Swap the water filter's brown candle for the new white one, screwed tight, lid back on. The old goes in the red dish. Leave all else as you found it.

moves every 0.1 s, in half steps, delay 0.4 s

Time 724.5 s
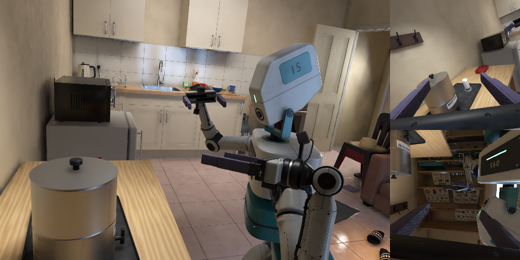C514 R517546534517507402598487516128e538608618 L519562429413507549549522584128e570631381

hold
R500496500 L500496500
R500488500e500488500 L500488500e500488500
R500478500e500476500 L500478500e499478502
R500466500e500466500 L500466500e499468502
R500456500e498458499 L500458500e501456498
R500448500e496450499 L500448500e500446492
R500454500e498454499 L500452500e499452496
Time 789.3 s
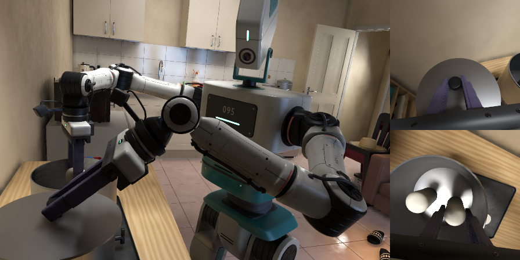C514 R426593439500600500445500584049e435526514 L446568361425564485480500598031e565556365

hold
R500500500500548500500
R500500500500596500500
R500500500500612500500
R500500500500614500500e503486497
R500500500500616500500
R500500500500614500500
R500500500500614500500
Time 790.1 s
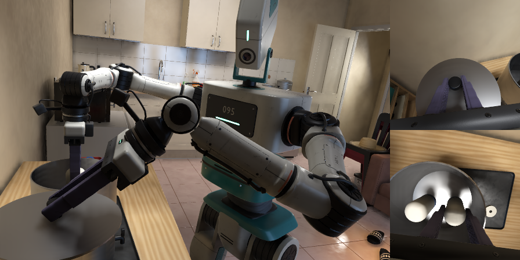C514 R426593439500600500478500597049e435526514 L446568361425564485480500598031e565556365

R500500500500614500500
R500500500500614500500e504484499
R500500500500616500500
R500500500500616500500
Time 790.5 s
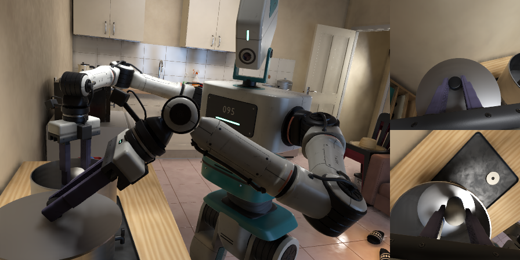C514 R426593439500600500559500580049e436524514 L446568361425564485480500598031e565556365

R500500500500614500500
R500500500500614500500
R500500500500614500500
R500500500500614500500e507482498
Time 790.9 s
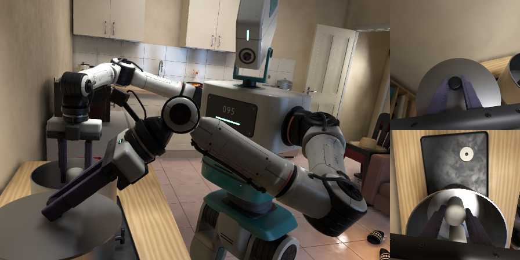C514 R426593439500600500600500507049e436521513 L446568361425564485480500598031e565556365

R500500500500616500500
R500500500500616500500
R500500500500614500500
R500500500500614500500
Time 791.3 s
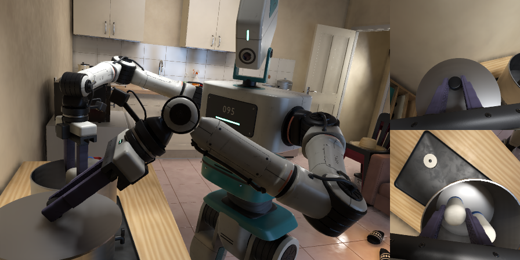C514 R426593439500600500570500429049e437519513 L446568361425564485480500598031e565556365

R500500500500614500500
R500500500500614500500e509478497
R500500500500606500510
R500500500500568500500
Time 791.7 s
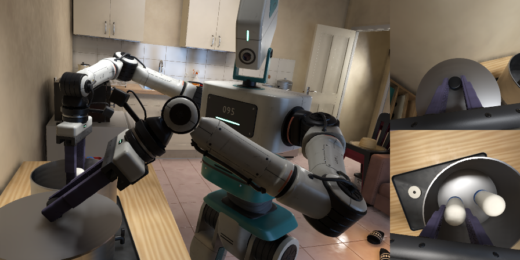C514 R426594439500600500491500400049e438516512 L446568361425564485480500598031e565556365

hold
hold
R499500502500492500500
R499500502500450500500
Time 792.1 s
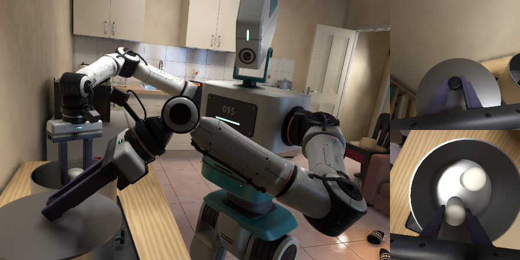C514 R426594439500600500420500440049e440512511 L446568361425564485480500598031e565556365

R500500500500406500500
R500500500500386500500
R502500501500382500500
R502500501500382500500
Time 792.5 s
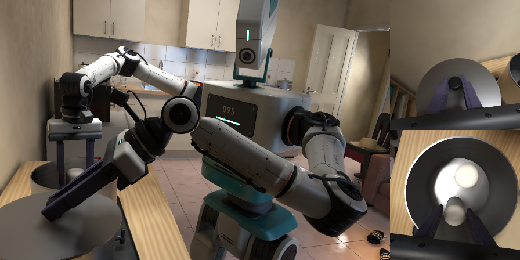C514 R426594439500600500415500448059e440512511 L446568361425564485481500598031e565556365

R500500500500382500500
R498500499500382500500e497510503
R500500500500384500500
R500500500500384500500
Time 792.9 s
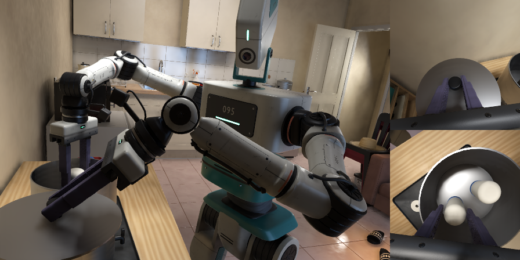C514 R426594439500600500477500403059e438516512 L446568361425564485480500598031e565556365

R500500500500382500500
R500500500500382500500
R502500501500382500500e498508501
R500500500500382500500
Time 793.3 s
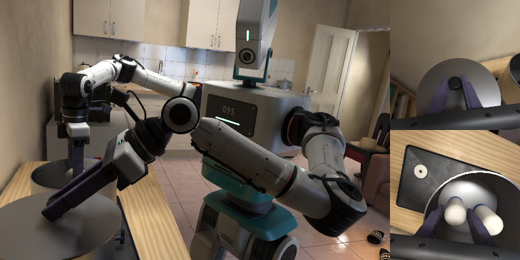C514 R426594439500600500561500421059e437519513 L446568361425564485480500598031e565556365

R500500500500382500500
R500500500501384498500
R500500500501384498500
R500500500500382500500e498506499
